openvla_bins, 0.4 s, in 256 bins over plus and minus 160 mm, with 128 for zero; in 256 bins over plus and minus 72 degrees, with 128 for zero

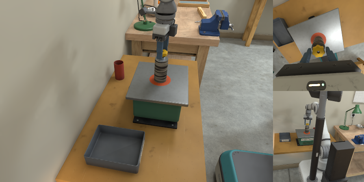R 100 -150 759, 1 78 62, 43 -56 70, 50. Camera 632, -1 -78 -62

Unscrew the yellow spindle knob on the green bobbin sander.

128 128 128 129 198 184 116
